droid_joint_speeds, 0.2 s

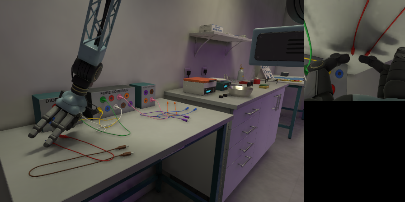R joints -41 66 -19 90 -86 -18 10, 779 406 34, 34 26 -90, -48 87 7, 23, tips 0 -25 158, 30 121 160, 0 22 160, -30 124 157. Torso joints 709. Camera 67 702 330, 62 -74 -24, -76 -65 2

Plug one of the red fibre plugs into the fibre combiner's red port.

[0.01, 0.06, 0.02, -0.04, 0.07, 0.02, -0.06, 0.85, 0.000, 0.000, 0.000, 0.000, 0.000, 0.000, 0.000, 0.000, 0.000, 0.000, 0.000, 0.000, 0.000]
